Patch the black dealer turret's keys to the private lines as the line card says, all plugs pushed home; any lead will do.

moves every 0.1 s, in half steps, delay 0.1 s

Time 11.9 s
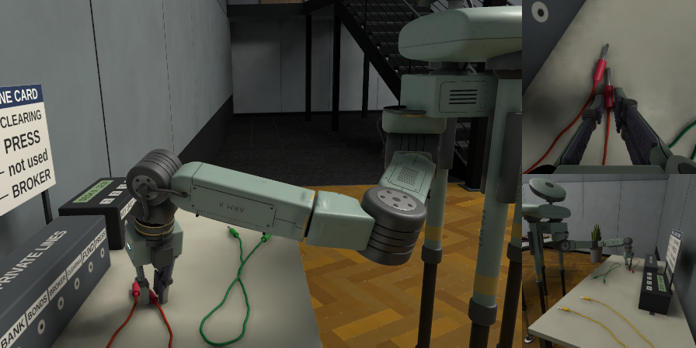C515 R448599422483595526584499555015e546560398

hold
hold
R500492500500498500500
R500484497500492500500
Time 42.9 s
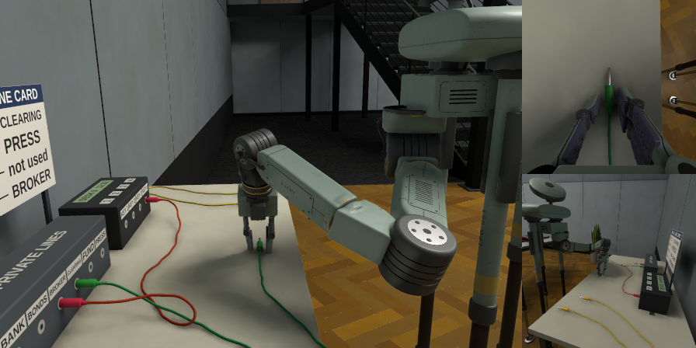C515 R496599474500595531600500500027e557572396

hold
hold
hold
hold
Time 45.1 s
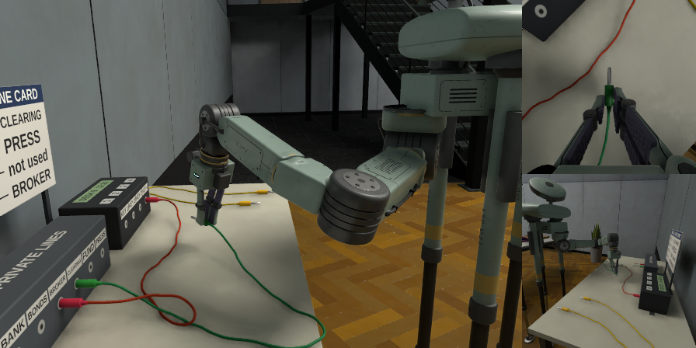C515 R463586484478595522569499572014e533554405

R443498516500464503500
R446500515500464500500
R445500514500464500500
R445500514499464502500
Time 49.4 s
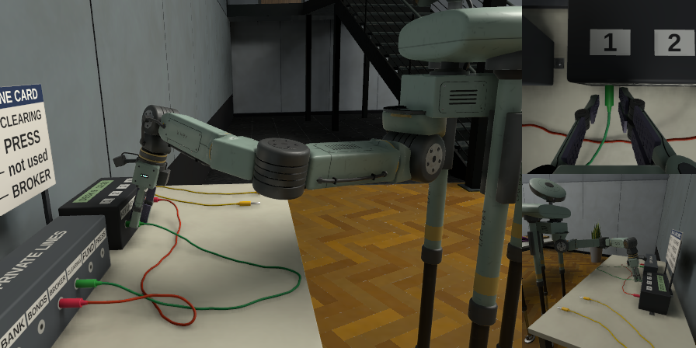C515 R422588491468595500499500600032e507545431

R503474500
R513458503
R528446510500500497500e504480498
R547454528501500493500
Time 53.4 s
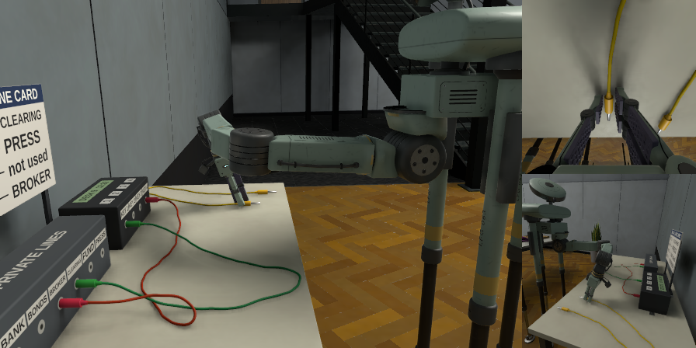C515 R481599558531595501499499600015e493545472

hold
hold
hold
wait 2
R500490500500502500500
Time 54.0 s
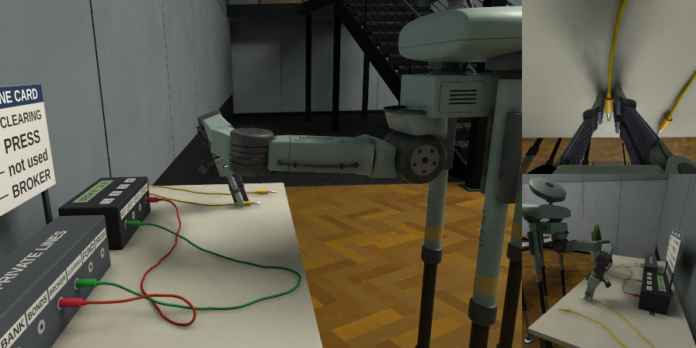C515 R481599558531595501499499600014e493545472

R500480497500508500500
R495466493500520500500
R490456487497530500500
R484454482497536500500e503458518
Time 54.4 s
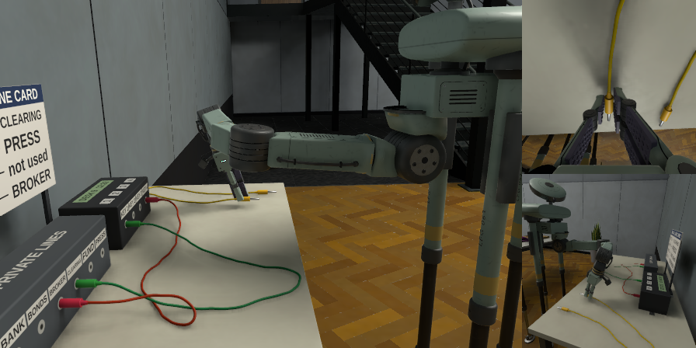C515 R480594556531595498509499600014e493543473

R482458478500538500500e508442509
R479472475500538500500e509446508
R479486475500538500500e505472507
R479496478500540500500e505472509
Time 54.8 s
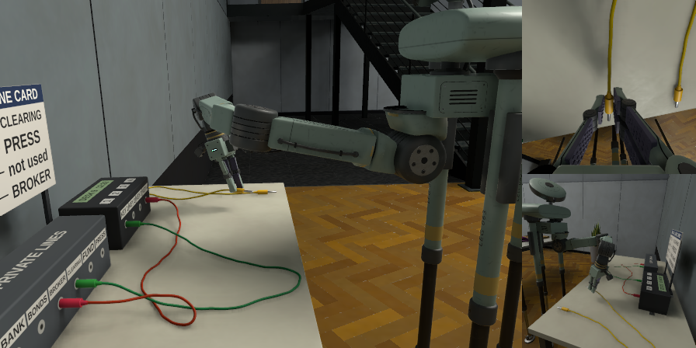C515 R476586552529595489537500593014e494533475

R479500478500538500500e506474505
R481500476500538500500e503486503
R479500475500538500500
R479500475499538502500
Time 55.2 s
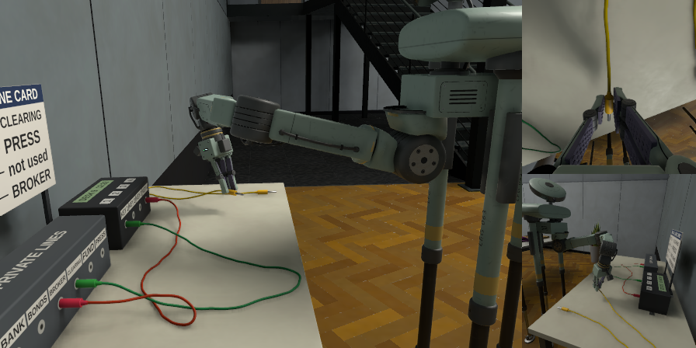C515 R472586546524595481562499578014e495529476

R479500475499538502500
R479500478500538500500
R479500478500538500500
R479500475499540502500e506478492
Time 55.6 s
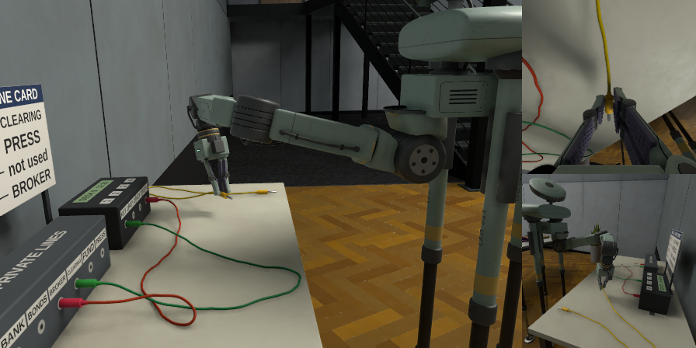C515 R467586541518595475582500557014e495528475

R479500475499540502500e509472492
R479498478500538500500e506484489
R479500478500538500500
R481500476500538500500
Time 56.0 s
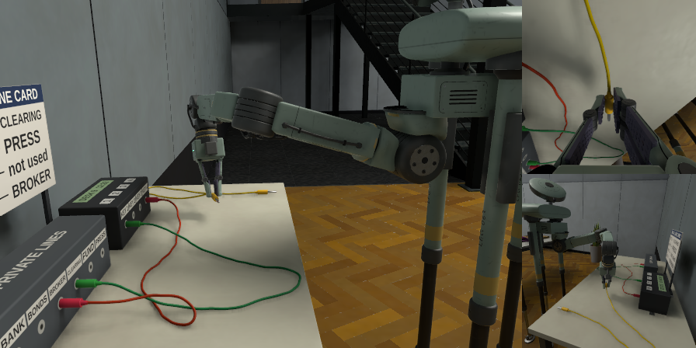C515 R463586536509595470595500530014e497525473

R481500476500538500500
R478500477500538500500
R478500477500538500500
R479500478500538500500
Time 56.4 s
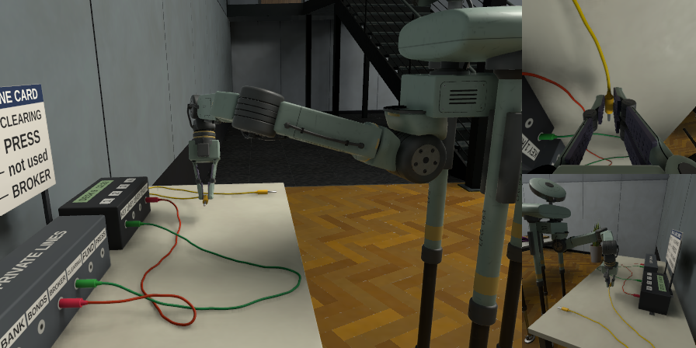C515 R458586531500595469600500502014e497524469

R479500478500538500500
R478500477500538500500
R479500478500538500500
R479500478499538502500
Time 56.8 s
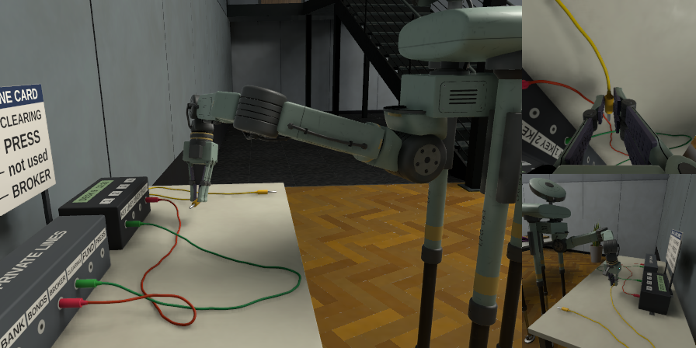C515 R453586526491595470596500473014e498524464

R479500478500538500500
R481498476500538500500e507506467
R479500478500538500500e505514465
R479500478500538500500e507512467
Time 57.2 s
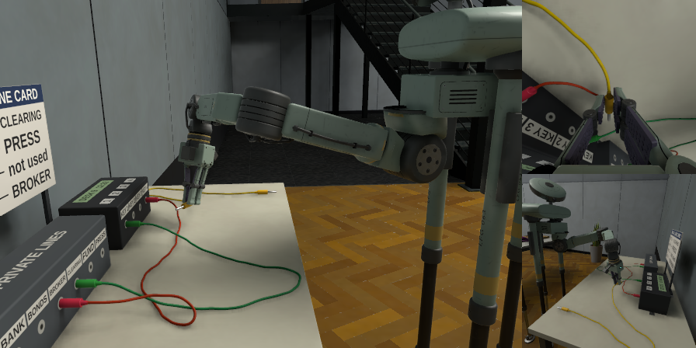C515 R449586521483595474584500446014e500524457

R479500478500538500500
R478500477500540500500
R479500478500538500500
R481500476499538502500
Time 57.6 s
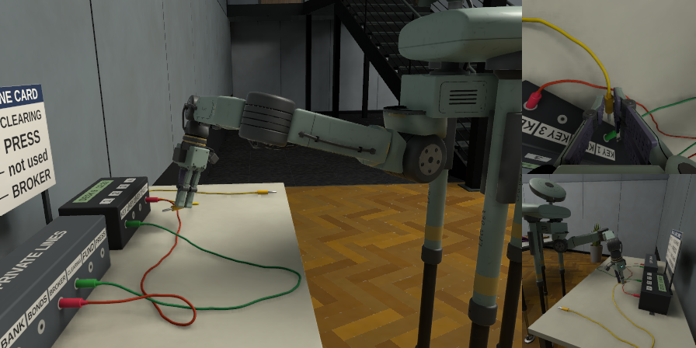C515 R444586516476595480565500424014e502526450

R479500478500538500500
R479500478500538500500
R481500479500538500500
R479504478500538500500
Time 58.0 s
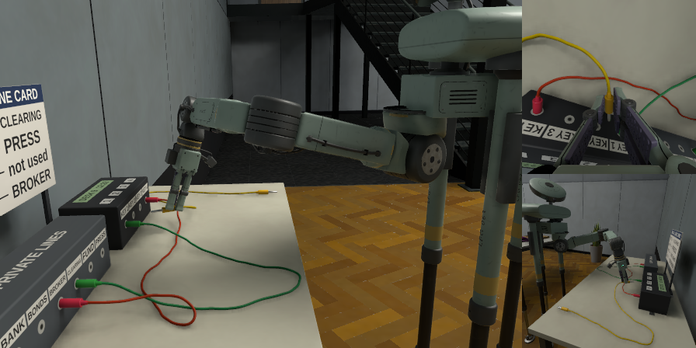C515 R440586511471595487541500409014e504527443

R475506480502538501500
R476508485502538501500
R480510489500536500500
R488508495499528502500
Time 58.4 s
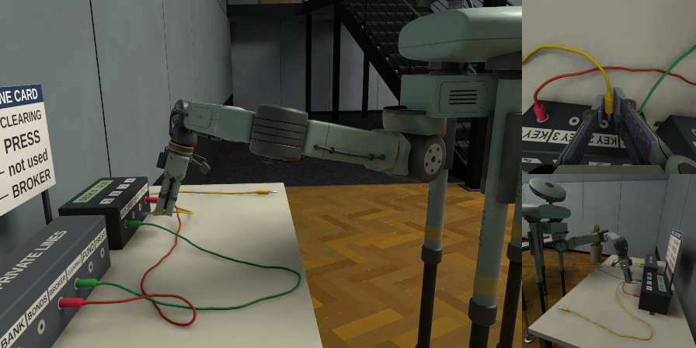C515 R435588507469595497513501401014e507530437

R493504499499518502500
R497502500
hold
hold
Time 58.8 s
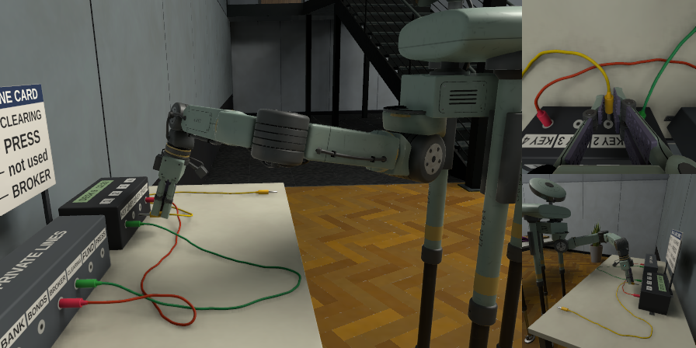C515 R433589507468595500501500400014e507532435

hold
R496500502500502500500
R490500502501502498500
R483502502
R479500501
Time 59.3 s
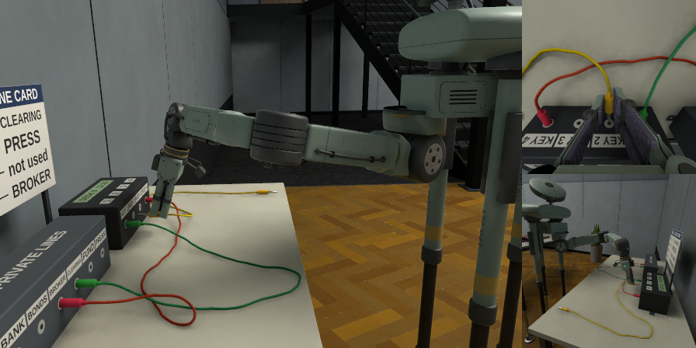C515 R432589507469595500500501400014e507532436

R482500500
R487500500
hold
hold
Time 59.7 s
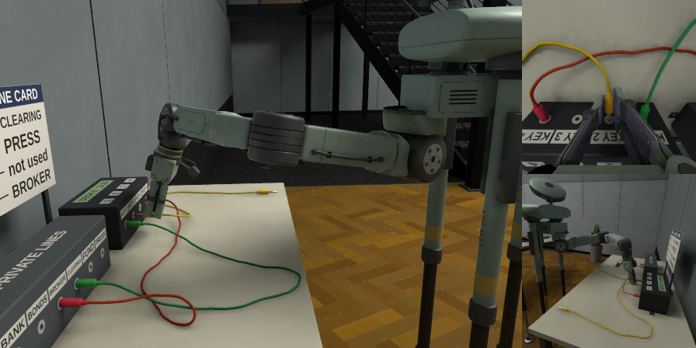C515 R428589507469595500500501400014e505533438

hold
R496500499
R490500500
R484500500
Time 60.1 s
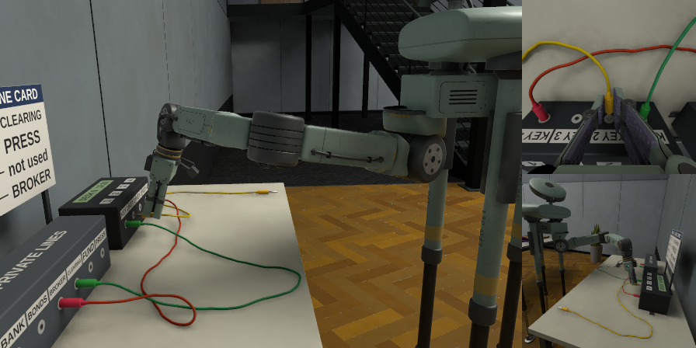C515 R428589507469595500500501400014e505533438

R477500499499502502500
R474500500
R474500500500500503500
R474502500
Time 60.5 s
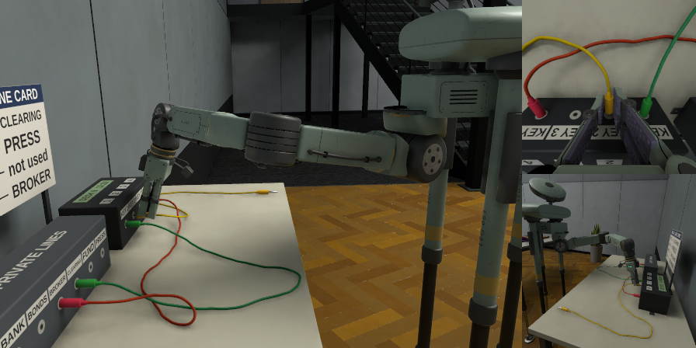C515 R424589507469595500500500400014e504533440

R480502499
hold
R487502500
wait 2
R494502501
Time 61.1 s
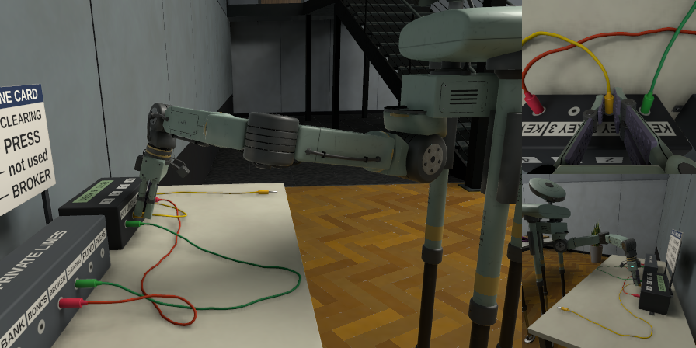C515 R422589507469595500500500400014e503534442

R502500501500500503500
hold
R502500501
hold
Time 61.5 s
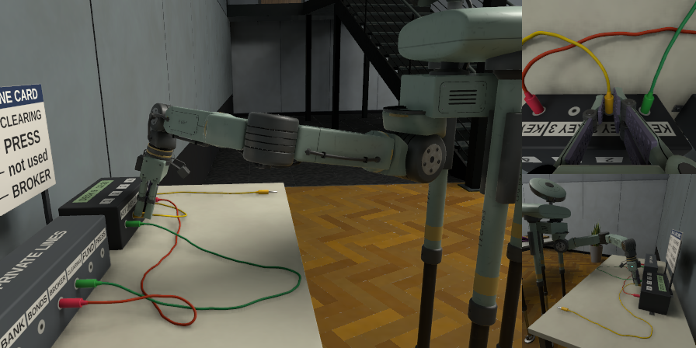C515 R422589507469595500500500400014e503533441

hold
R502500501500500500518
hold
hold
hold
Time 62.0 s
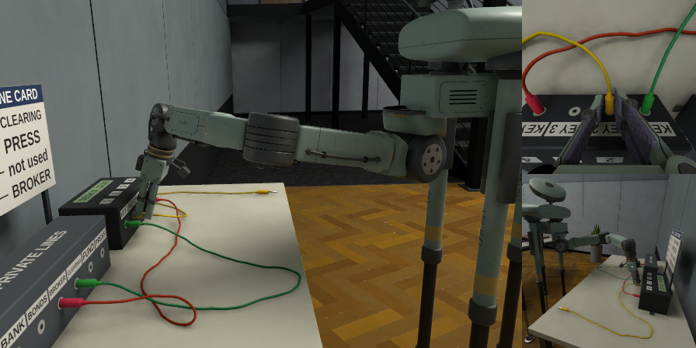C515 R422589508469595500500500400021e503533441

hold
hold
R501490498
R501472498
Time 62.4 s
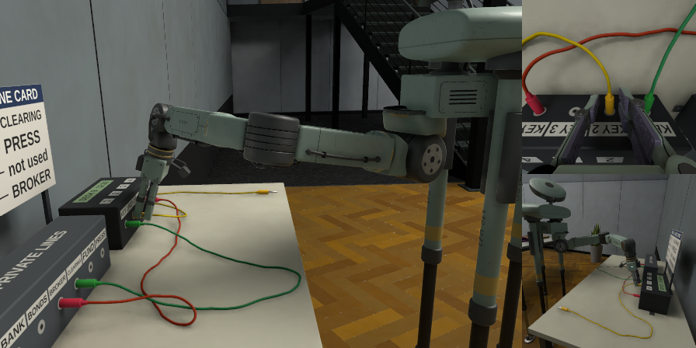C515 R422589508469595500500500400032e503533441

R510456503
R527448512500500497500
R547454528501500493500
R563474552500500487500
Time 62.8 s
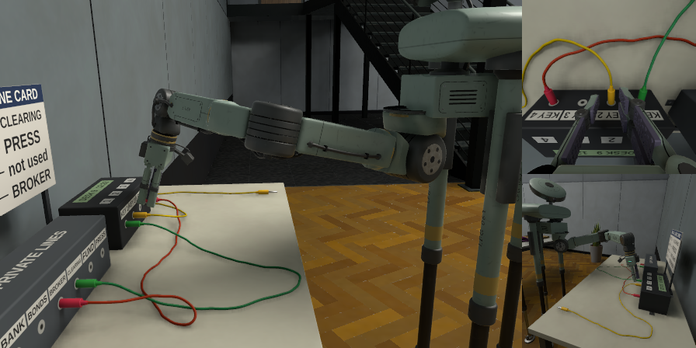C515 R426579509470595500500500400032e504529441

R571490574501500483500
R569498583500500482500
R568500587499500479500
R567500586499500479500
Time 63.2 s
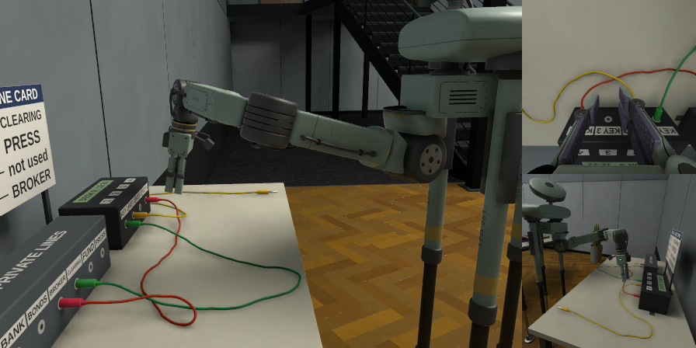C515 R442577525482598500500500400032e503526448

R567500586499500479500
R567500586501500480500
R567502589502500478500
R565500587502500478500
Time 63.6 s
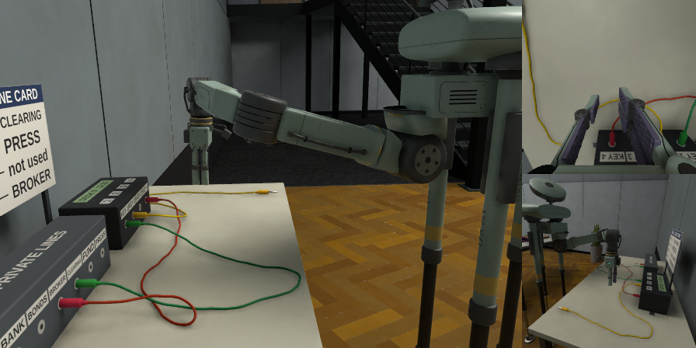C515 R457577544497600500500500400032e498526461

R568502587499500479500
R568504587499500479500
R567514586501500480500
R564528583502500481500
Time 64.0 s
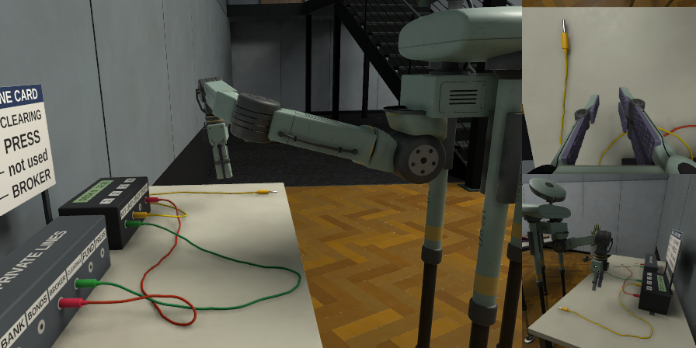C515 R472577563513599500500500400032e496528477

R562538582500500482500
R561540581500500482500
R555538571501500483500
R541528551502500488500
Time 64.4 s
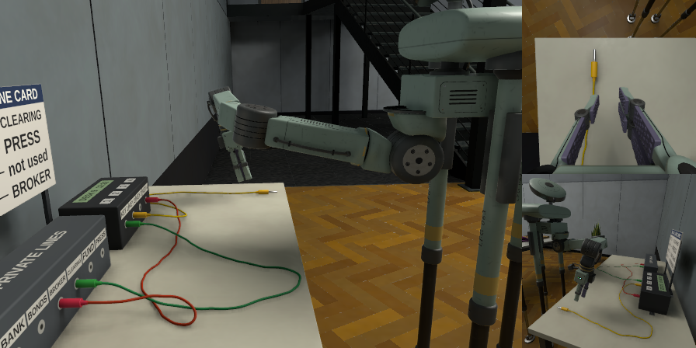C515 R485585581527596500500499400032e495534493

R523514529502500494500
hold
hold
R498500499
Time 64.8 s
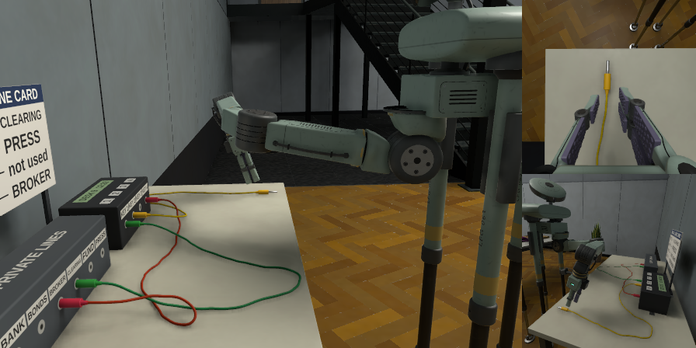C515 R490588586531595500500500400032e495538499

hold
R503504500
R507510504
R515518504500502500500
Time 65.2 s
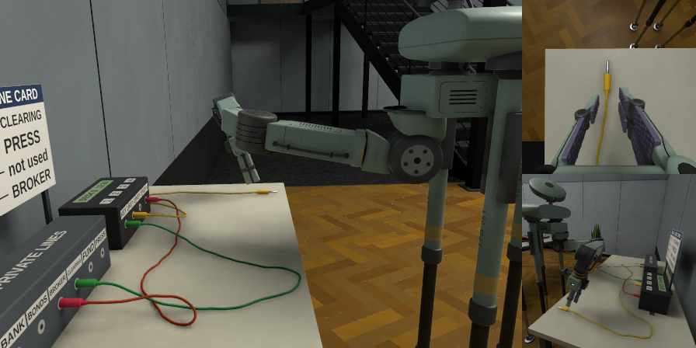C515 R490589586531595501500501400032e495538499

R522528505498504499500
R525534505
R523536503
R514530501
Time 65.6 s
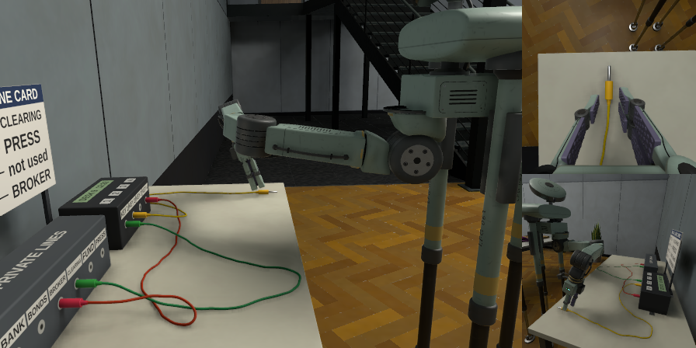C515 R495595587531595499498500400032e495541500

R506520499
R503514500
R500506500
hold
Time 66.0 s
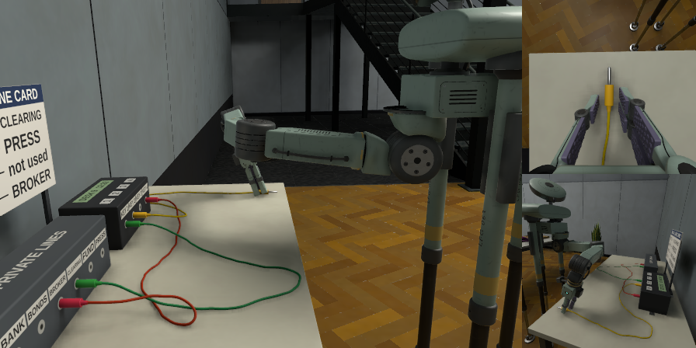C515 R496599587531595499498500400032e495543499

R500502500500500500468
hold
hold
hold
hold
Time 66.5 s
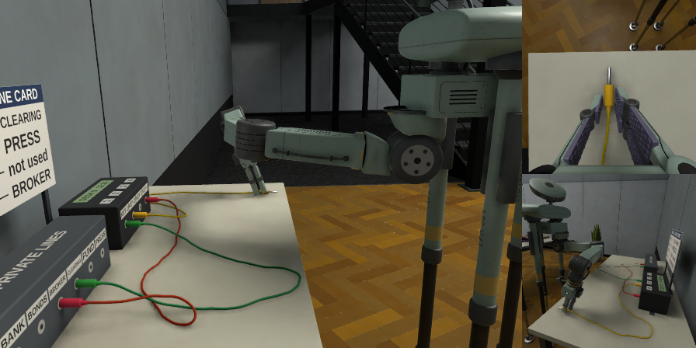C515 R496599587531595499498500400016e495543499

hold
hold
hold
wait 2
R500492500500498500500
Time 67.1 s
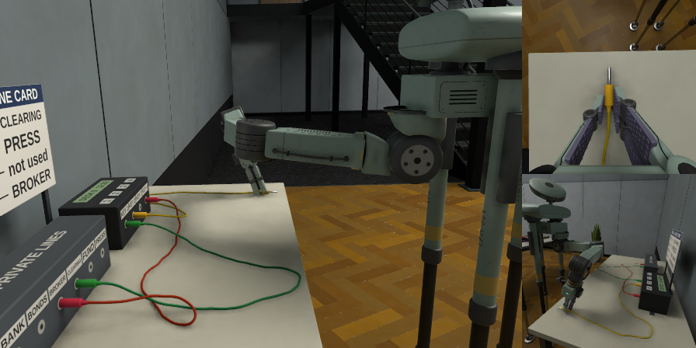C515 R496599587531595499498500400014e495544499

R500480497500492500500
R493466484500480500500
R485456467500470500500
R478452451500464500500
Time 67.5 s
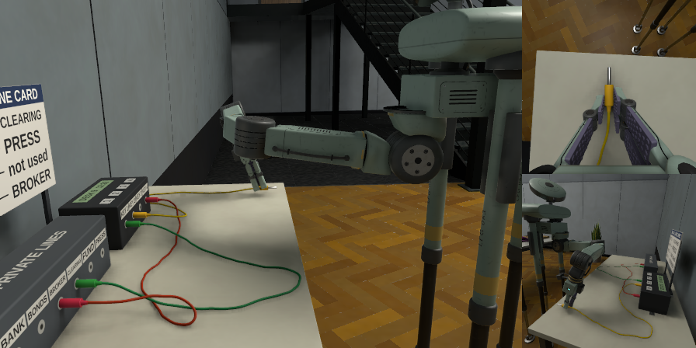C515 R495594585531595502509500400014e494541496

R474458443500462500500
R474472440501462498500
R473486439500462497500
R473496439498462499500
